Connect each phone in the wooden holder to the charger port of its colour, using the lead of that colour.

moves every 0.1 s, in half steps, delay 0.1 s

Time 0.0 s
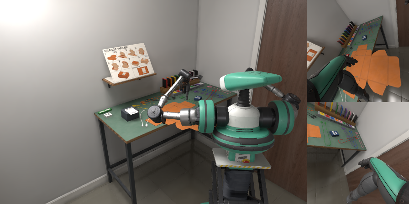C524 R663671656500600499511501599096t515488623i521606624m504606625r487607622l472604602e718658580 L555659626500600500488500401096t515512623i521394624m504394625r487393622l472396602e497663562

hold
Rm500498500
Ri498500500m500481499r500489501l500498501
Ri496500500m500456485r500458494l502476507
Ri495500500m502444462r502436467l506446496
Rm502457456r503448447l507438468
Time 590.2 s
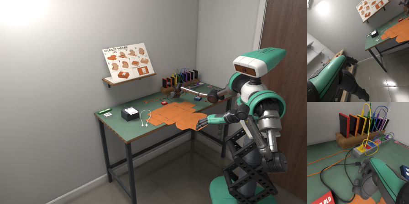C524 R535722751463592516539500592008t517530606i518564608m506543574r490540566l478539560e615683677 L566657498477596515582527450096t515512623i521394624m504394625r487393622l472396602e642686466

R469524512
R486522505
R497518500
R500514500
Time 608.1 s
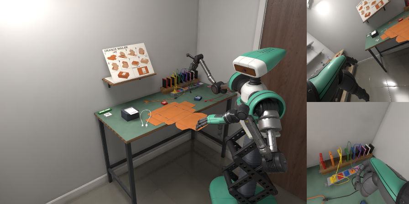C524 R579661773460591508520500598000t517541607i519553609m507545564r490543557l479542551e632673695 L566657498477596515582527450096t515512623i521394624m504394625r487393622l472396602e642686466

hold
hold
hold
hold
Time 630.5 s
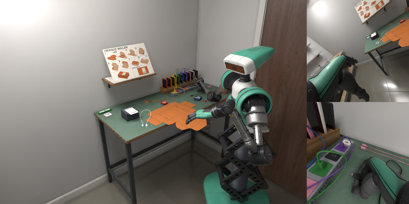C524 R616727808477591533580499559014t518527607i517567608m506544566r490541559l478541553e624693694 L555657513477596515581527449096t515512623i521394624m504394625r487393622l472396602e630686481

Rt499497500i500499500m500500506r500499505l501498505
Rt499501500i500498500r500499506l501499504
Rt499505499i500497499m500500501r500500503l501499502
R500504500t500505499m500500497r499501498l500500498
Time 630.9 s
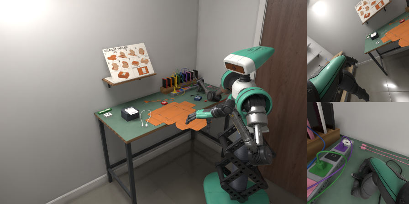C524 R616727808477591533580499559016t517525606i517568608m506544573r491540565l479539559e624693694 L555657513477596515581527449096t515512623i521394624m504394625r487393622l472396602e630686481

R500506500t500505499i500497499r500500497
R501498498t500504499i500497499m500500497r500500497l501500497
R504486495t500499501i500501501m500500503r500500502l500500502
R510476490m500500504r500501503l500500504
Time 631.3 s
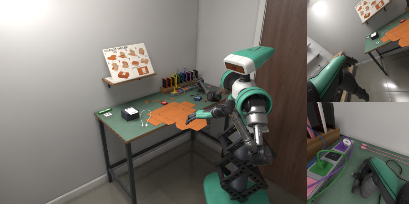C524 R616727808477592533580499559009t517530605i518565607m506544570r490540562l479539556e624694693 L555657513477596515582527449096t515512623i521394624m504394625r487393622l472396602e630686481

R517474480r500500504
R522478471499500502500
R524482468
R519488474
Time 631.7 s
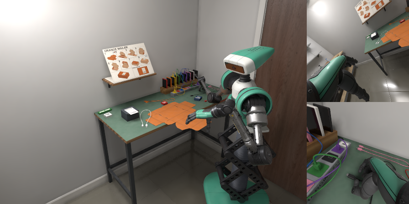C524 R619722803476591533580500559013t517527606i517567608m506544574r490540566l478539560e624697689 L555657513477596515581527449096t515512623i521394624m504394625r487393622l472396602e630686481

R513492482
R506496492
hold
hold
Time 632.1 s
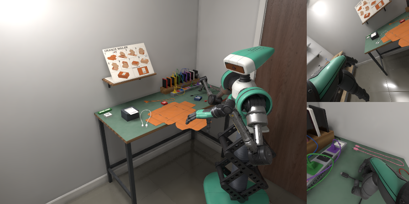C524 R622721800476591533580500559013t517527606i517567608m506544574r490540566l478539560e624699687 L555657513477596515581527449096t515512623i521394624m504394625r487393622l472396602e630686481

R486502519500502500500
R474504535500504500500
R471512538
R476520529500502500500
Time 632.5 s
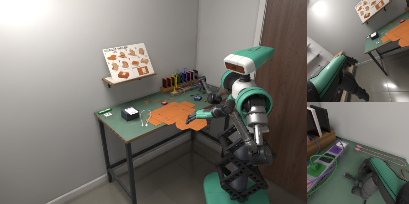C524 R618721805477592533581500558013t517527606i517567608m506544574r490540566l478539560e623695692 L555657513477596515581527449096t515512623i521394624m504394625r487393622l472396602e630686481

R485524516
R496526505
R500520500
R500516500
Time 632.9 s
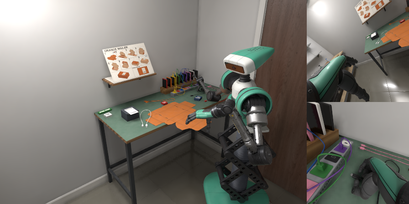C524 R616727808477592533582500558013t517527606i517567608m506544574r490540566l478539560e623693694 L555657513477596515581527449096t515512623i521394624m504394625r487393622l472396602e630686481

hold
R500506500
hold
hold
Rt500501500i500499500
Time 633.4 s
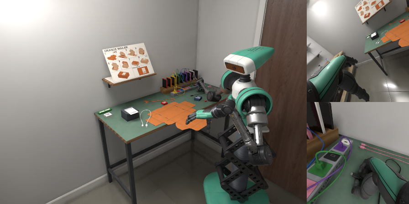C524 R616727808477591533582500558013t518527606i518567607m506544574r490540566l478539560e623693694 L555657513477596515581527449096t515512623i521394624m504394625r487393622l472396602e630686481

Rt500504499i500497499m500500499r500500499l500500499
Rt500506498i501494498m500500497r500500497l501500497
R500506500t500507498i501493498
Rt500506499m500500497r500500497
Ri500497499m500500497r500500497l501500497
Rt500504500i500497500m500500497
